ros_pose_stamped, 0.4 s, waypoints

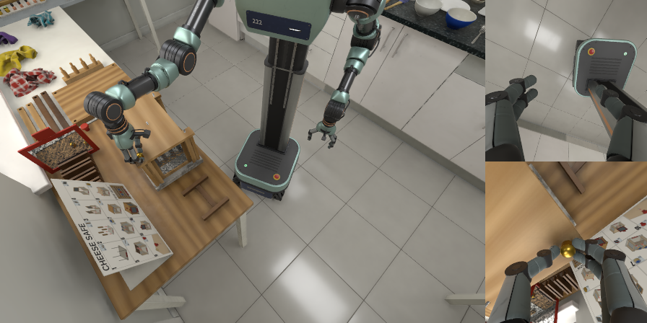R 660 -302 1040, 0 -1 -100, 89 45 0, 18, tips 0 -18 145, 12 17 146, -12 18 146. L 115 290 731, 0 0 -100, 1 -100 0, 90, tips 0 54 145, 12 -53 147, -12 -53 147. Base. Camera 919 223 1734, -46 -22 -86, -40 92 -2
right_pose: {position: {x: 0.6600, y: -0.3015, z: 1.0397}, orientation: {x: 0.524, y: 0.852, z: -0.003, w: 0.000}}
right_gripper: {position: 0.0184}
right_thumb: {thumb_x: 0.0000, thumb_y: -0.0179, thumb_z: 0.1446}
right_index: {index_x: 0.0115, index_y: 0.0171, index_z: 0.1464}
right_middle: {middle_x: -0.0115, middle_y: 0.0182, middle_z: 0.1463}
left_pose: {position: {x: 0.1148, y: 0.2897, z: 0.7311}, orientation: {x: 1.000, y: 0.003, z: -0.001, w: 0.002}}
left_gripper: {position: 0.0897}
left_thumb: {thumb_x: 0.0000, thumb_y: 0.0541, thumb_z: 0.1453}
left_index: {index_x: 0.0115, index_y: -0.0526, index_z: 0.1467}
left_middle: {middle_x: -0.0115, middle_y: -0.0529, middle_z: 0.1468}
base: {forward: 0.0000, left: 0.0000, turn_left: 0.000}

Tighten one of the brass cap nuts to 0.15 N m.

right_pose: {position: {x: 0.6596, y: -0.3009, z: 1.0390}, orientation: {x: 0.486, y: 0.874, z: 0.000, w: -0.002}}
right_gripper: {position: 0.0299}
right_thumb: {thumb_x: 0.0000, thumb_y: -0.0230, thumb_z: 0.1447}
right_index: {index_x: 0.0115, index_y: 0.0236, index_z: 0.1464}
right_middle: {middle_x: -0.0115, middle_y: 0.0232, middle_z: 0.1463}
left_pose: {position: {x: 0.1147, y: 0.2890, z: 0.7309}, orientation: {x: 1.000, y: 0.003, z: -0.001, w: 0.001}}
left_gripper: {position: 0.0893}
left_thumb: {thumb_x: 0.0000, thumb_y: 0.0541, thumb_z: 0.1461}
left_index: {index_x: 0.0115, index_y: -0.0522, index_z: 0.1465}
left_middle: {middle_x: -0.0115, middle_y: -0.0532, middle_z: 0.1468}
base: {forward: -0.0002, left: 0.0000, turn_left: 0.001}
